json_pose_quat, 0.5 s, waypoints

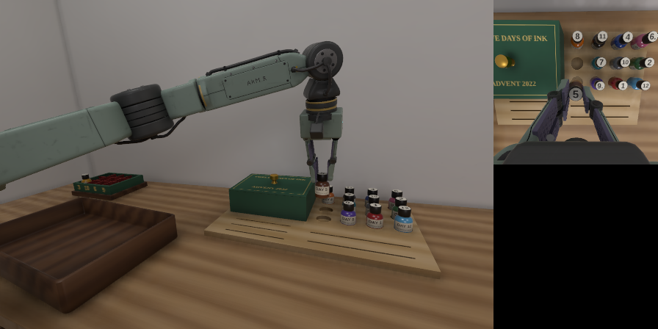R 761 -442 134, 21 -1 -98, -2 -100 0, 22. Base. Camera 184 -497 293, 89 39 -23, 38 -92 -6
{"arm": {"position": [0.761, -0.442, 0.134], "rotation": [0.002, 0.994, -0.010, 0.105], "gripper": 0.022}, "base": [0.000, 0.000, 0.000]}

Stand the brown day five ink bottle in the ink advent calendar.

{"arm": {"position": [0.772, -0.278, 0.157], "rotation": [0.001, 0.994, -0.010, 0.105], "gripper": 0.013}}
